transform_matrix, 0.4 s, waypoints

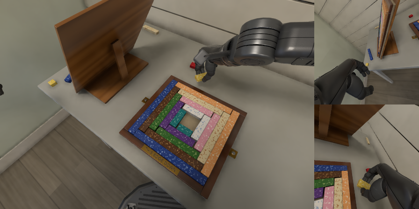R 529 -100 866, 4 0 -100, 93 35 4, 18, tips 15 29 124, 23 62 126, 7 63 125, -10 41 57, -22 42 51. L 305 413 974, 0 0 -100, -100 0 0, 34, tips 15 -23 124, 24 -71 125, 6 -72 125, -10 -40 66, -22 -39 60. Base. Head 6 47. Camera 157 10 1240, 54 7 -84, 10 -99 -2
right matrix: -0.354 0.934 0.038 0.529 0.935 0.354 0.005 -0.100 -0.009 0.037 -0.999 0.866; gripper: 0.018; thumb: 0.015 0.029 0.124; index: 0.023 0.062 0.126; middle: 0.007 0.063 0.125; ring: -0.010 0.041 0.057; little: -0.022 0.042 0.051
left matrix: -0.001 -1.000 0.000 0.305 -1.000 0.001 0.000 0.413 0.000 0.000 -1.000 0.974; gripper: 0.034; thumb: 0.015 -0.023 0.124; index: 0.024 -0.071 0.125; middle: 0.006 -0.072 0.125; ring: -0.010 -0.040 0.066; little: -0.022 -0.039 0.060
base: 0.000 0.000 0.000
head: 0.106 0.821

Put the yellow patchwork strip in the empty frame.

right matrix: -0.751 0.660 0.008 0.415 0.660 0.751 0.008 -0.082 -0.001 0.012 -1.000 0.864; gripper: 0.004; thumb: 0.016 0.040 0.121; index: 0.022 0.055 0.124; middle: 0.006 0.058 0.123; ring: -0.011 0.042 0.056; little: -0.021 0.042 0.051
left matrix: -0.001 -1.000 0.001 0.305 -1.000 0.001 0.002 0.412 -0.002 -0.001 -1.000 0.975; thumb: 0.016 -0.022 0.124; little: -0.021 -0.039 0.060
